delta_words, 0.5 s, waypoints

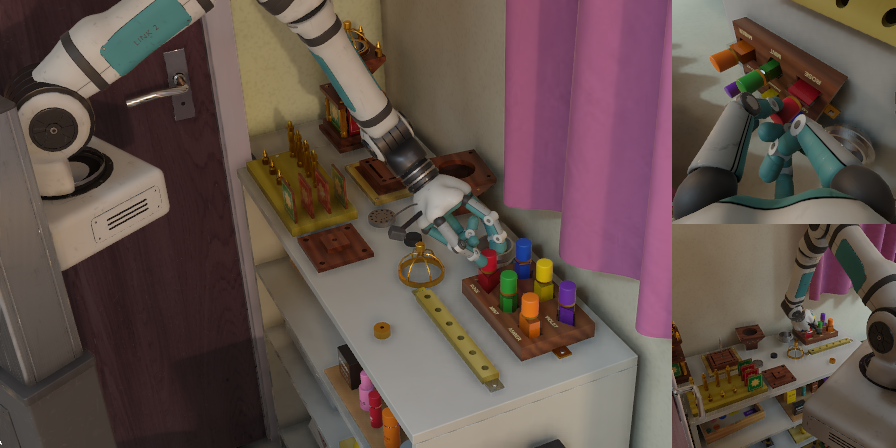R 161 1028 1426, 57 71 -42, 38 22 90, 20, tips 0 -16 147, -22 7 87, -9 -14 111, -12 18 149, -39 -13 146. Base. Camera 1115, -4 55 83, 100 8 0

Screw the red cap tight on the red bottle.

R right 3 down 1 away 3 cw 25 close 15t500514492i501499506m498498493r510481490l500500500 B500500500
